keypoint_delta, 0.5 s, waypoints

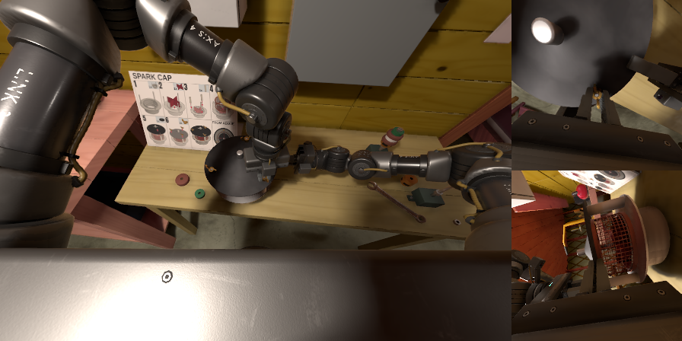R 64 474 330, -100 1 -2, 1 100 0, 2. L 26 454 259, 0 100 0, 99 0 17, 16. Base. Camera 618, 0 85 52, 100 0 0

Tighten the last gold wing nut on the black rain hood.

R500500499500482502500518502 L499500500525500506476500495 B500500500
